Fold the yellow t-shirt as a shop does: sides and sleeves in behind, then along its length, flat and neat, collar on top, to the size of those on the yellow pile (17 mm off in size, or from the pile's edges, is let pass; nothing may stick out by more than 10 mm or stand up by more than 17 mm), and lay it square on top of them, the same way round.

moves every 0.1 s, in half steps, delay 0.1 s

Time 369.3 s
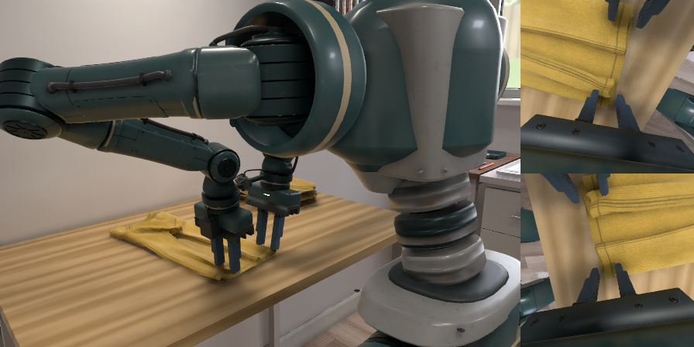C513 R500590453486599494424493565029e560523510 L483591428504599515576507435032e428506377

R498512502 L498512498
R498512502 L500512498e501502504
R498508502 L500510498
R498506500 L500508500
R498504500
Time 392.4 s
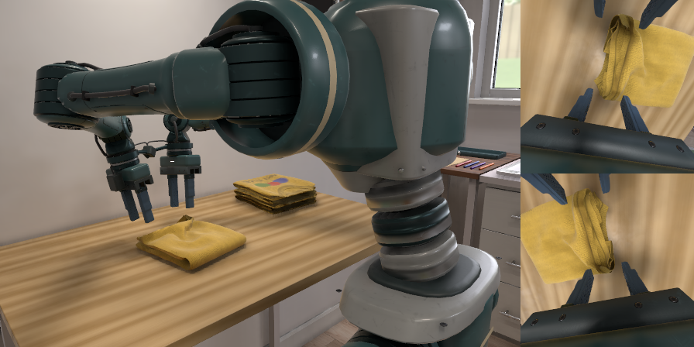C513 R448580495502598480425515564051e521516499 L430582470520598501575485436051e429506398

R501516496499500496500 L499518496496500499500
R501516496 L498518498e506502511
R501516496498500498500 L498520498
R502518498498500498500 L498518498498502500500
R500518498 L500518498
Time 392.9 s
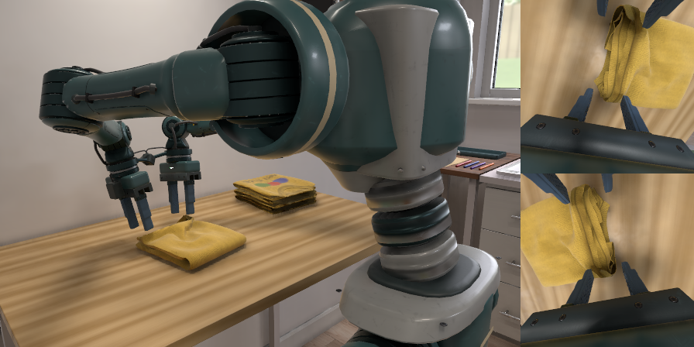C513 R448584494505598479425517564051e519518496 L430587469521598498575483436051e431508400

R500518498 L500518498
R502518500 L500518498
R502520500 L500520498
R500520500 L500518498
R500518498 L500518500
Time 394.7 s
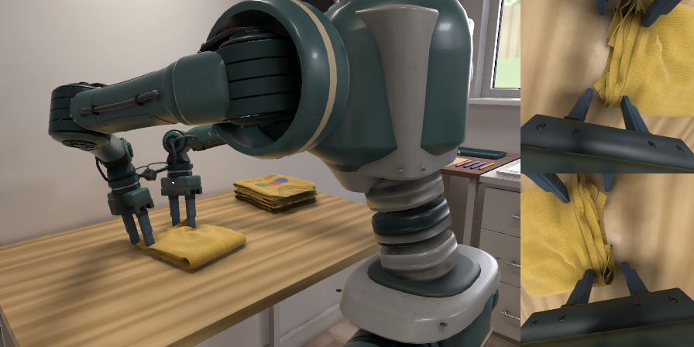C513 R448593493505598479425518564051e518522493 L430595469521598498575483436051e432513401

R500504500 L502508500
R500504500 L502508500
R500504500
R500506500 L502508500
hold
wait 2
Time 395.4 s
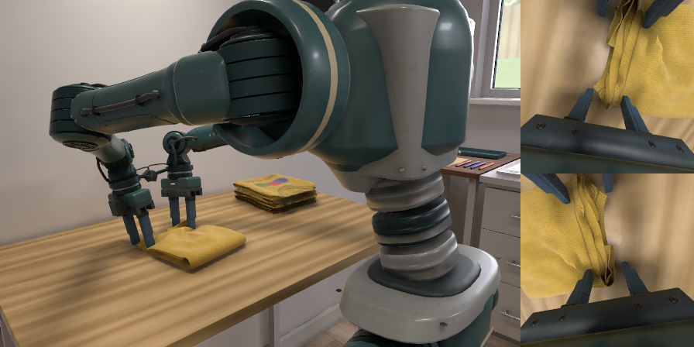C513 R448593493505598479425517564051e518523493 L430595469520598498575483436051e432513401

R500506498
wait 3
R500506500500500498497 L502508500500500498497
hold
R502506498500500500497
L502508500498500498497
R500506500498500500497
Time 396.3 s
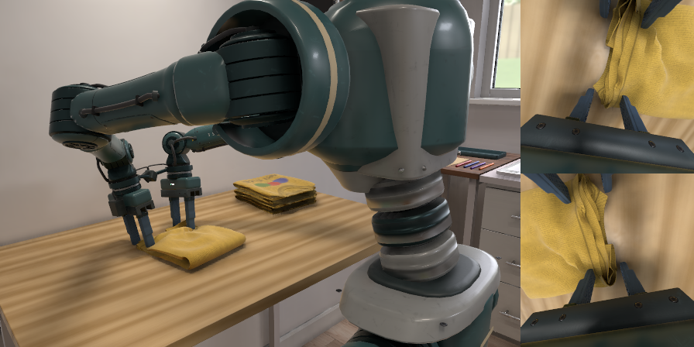C513 R448593493505598480425517564046e518523493 L430595469520598499575483436045e432513401

L502508498500500498497
R500506500500500500497
R500506500500500500500 L502508498500500498497
R500506500500500500497
L502508500498500498497
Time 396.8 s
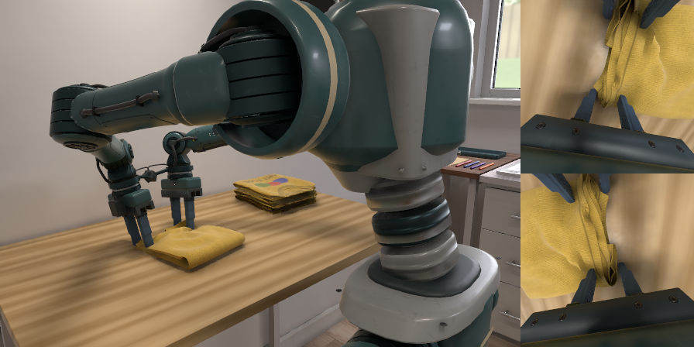C513 R449594493505598479425517564038e518523493 L430596469521598499575483436039e432513401

R498506500500500500497
L502510500500500500497
R498508502500500500497
L502508498500500500497
R498506502500500502497
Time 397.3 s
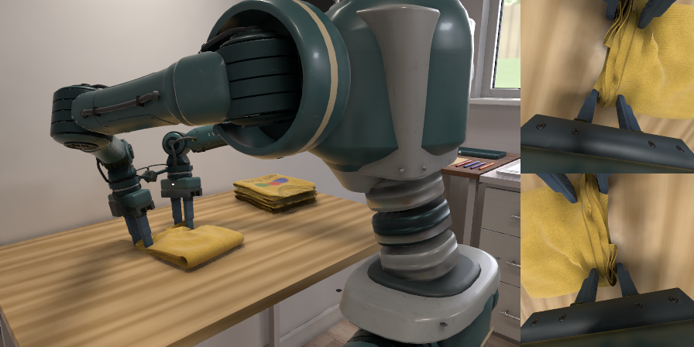C513 R449594493506598479425518564033e517523492 L430596469521598498575483436031e432513401

R498506502 L500508500500500498497
R498508502500500500497 L500508500
L500508500500500500497
R498508502500500502497 L500510500
L498510500500500502497
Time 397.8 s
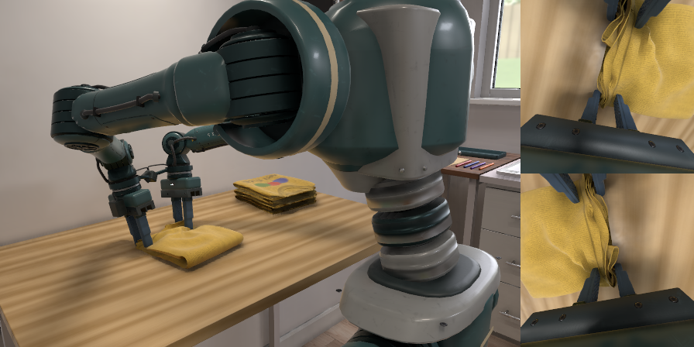C513 R449593493506598479425518564026e517523492 L430596468522598498575482436026e432514401

R499508504502500502497
R498508502502500500500 L498508500500500500497
R498508502500500500497
L498510500500500500497
R498508502500500500497
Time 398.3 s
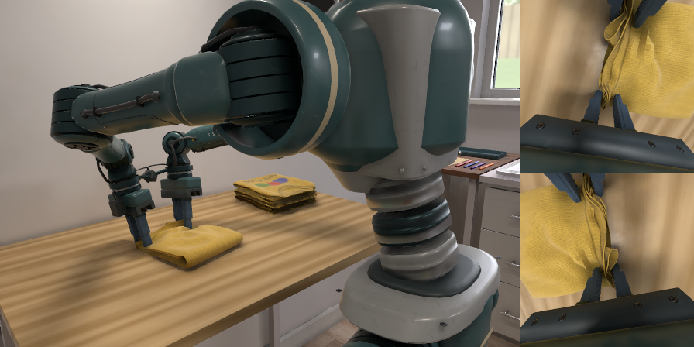C513 R449593493505598479425518564021e517523492 L430596469522598498575482436020e432514401

L500510500500500500497
R499508504500500502497
hold
R498508502500500500497 L498508500
hold
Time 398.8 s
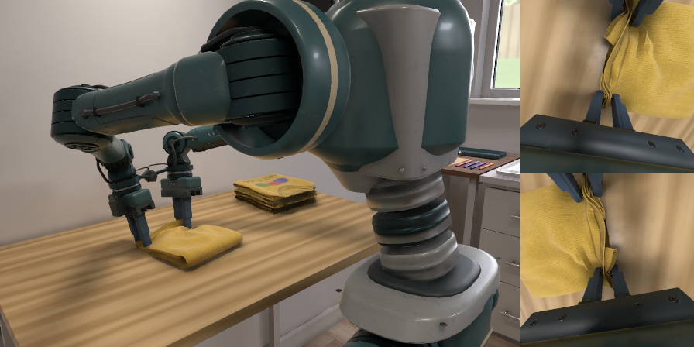C513 R448593493505598479425518564016e517523492 L430596469522598498575482436018e432514401

L500510500500500502497
L500510500500500502496
hold
R498508502502500502497 L500508500
R500508502502500502508 L500508500
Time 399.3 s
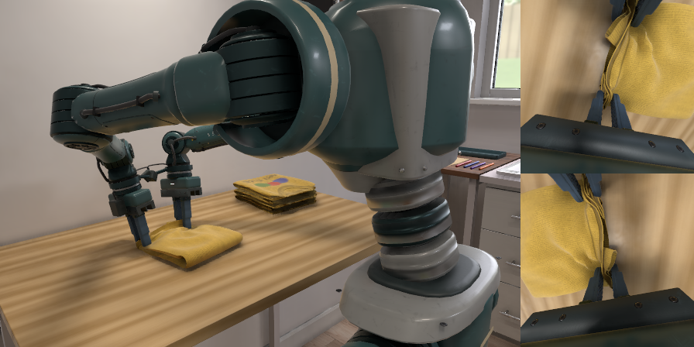C513 R448593493506598479425518563014e517523492 L430595469521598498575483436015e432513401

R501508504500502500497
hold
R498508502500500500500
hold
L500510498
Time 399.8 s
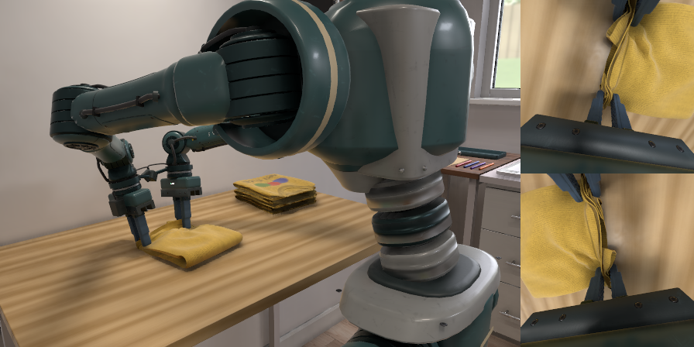C513 R448593493506598479425518564012e517522492 L430595469521598498575483436015e432513401

hold
hold
hold
R500506502
R500508502 L500508500
hold
hold
hold
L500510500
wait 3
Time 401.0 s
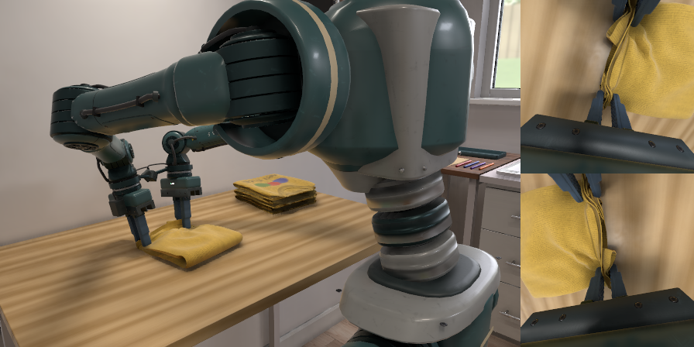C513 R448593493505598479425518564012e517522492 L430595469521598498575483436015e432513401

hold
hold
L500508498
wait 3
R500504502500500502496 L500506500500500500495
R500500502 L500502500
R500496502502500502497 L500498498500500502496
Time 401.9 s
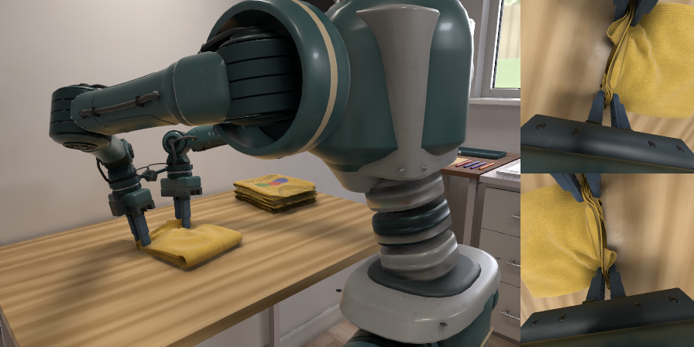C513 R448593493505598479425517564009e518522493 L430595469521598499575483436011e432513401

R500492500503500504500 L502494498501500504497
R502488500503500504497 L502490498503500504500
R502486500503502504500 L502486498503500504497
R502486500503500504500 L500484498
R502486500503500504500 L500484500502500502500
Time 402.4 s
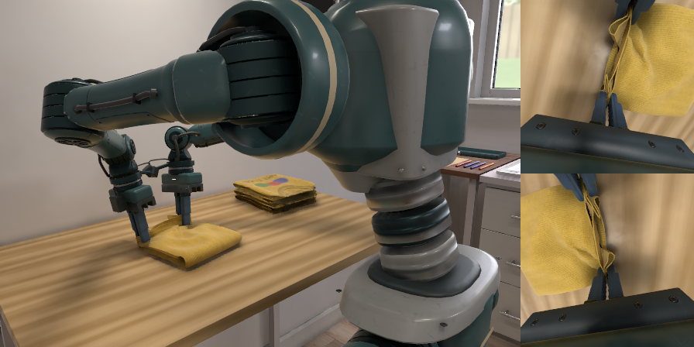C513 R449589493502598482425513564006e521521498 L430592468518598500575486436007e430511398

R500484500503500504500 L500486500503500504500
R500484500503500504504 L502486498
R500488498 L500488498
R500492498 L502492500500500502500
R500496500
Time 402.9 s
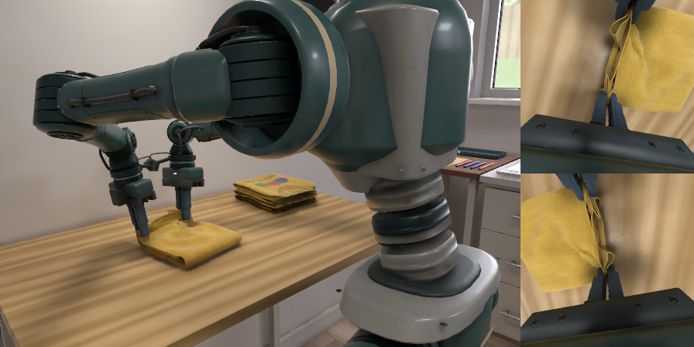C513 R449586493500599484424511565006e523519500 L431589468516599502576489436006e429508397

L500500500
hold
L500500500
R500500500502500500500
hold
R500500500
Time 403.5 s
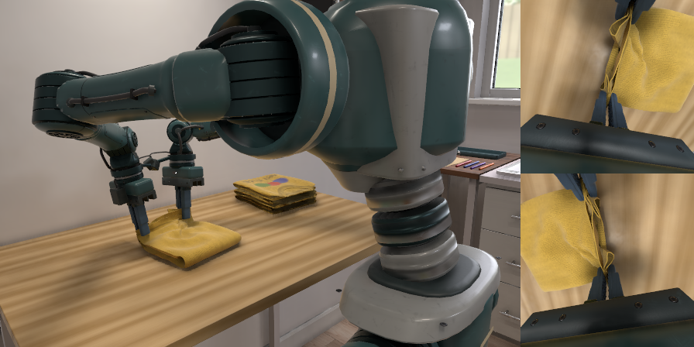C513 R449586493500599484424510565006e523519500 L431588468516599502576489436006e429508397

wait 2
R502496500 L500496500502500500500
R502492500500500502500 L502490500
R502484498 L502484498
R502478498500500502500 L504478497500500502500
R503472495500500502500 L503472495502500502500
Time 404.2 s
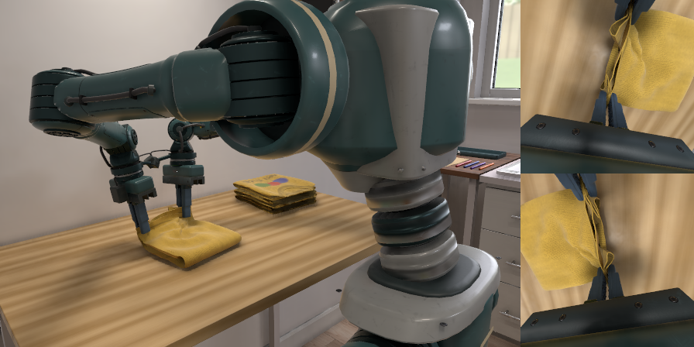C513 R449584492499599485424509565006e524518502 L431586468516599503576490435006e428506395

R508470497 L505470495502500502500
R509468494500500502500 L507468493502500502500e493472485
R507466495 L507466493
R507464495502500502500 L507464493502500502500
R509464492502500502500 L509464492503500504500
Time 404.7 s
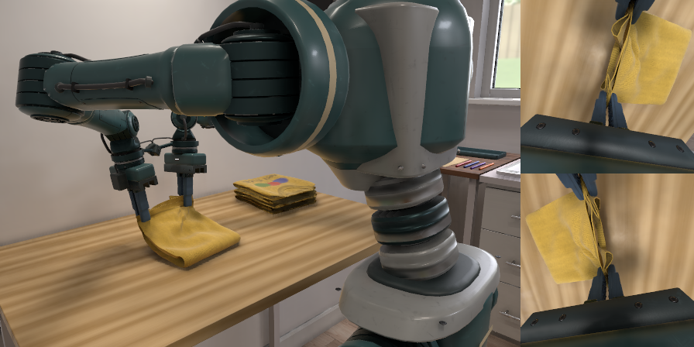C513 R451575491497599485424507565006e527513506 L432578466514599505576492435006e426500391

R510462490503500504500 L511462492503500504500
R513460492503500504500 L512460490503500504500
R514460489503500504500 L512460488503500504500
R514458489503500504500 L514460487503500504500
R514460487503500504500 L514462487503500504500
